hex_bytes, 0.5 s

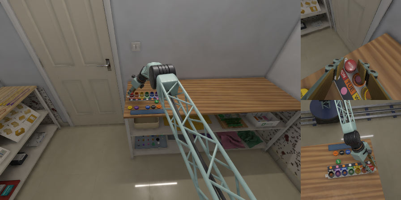R -196 803 1141, -46 82 34, 60 0 80, 50. Camera 869, 0 62 78, 100 0 0

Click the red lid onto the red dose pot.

87A80C773800800800B76
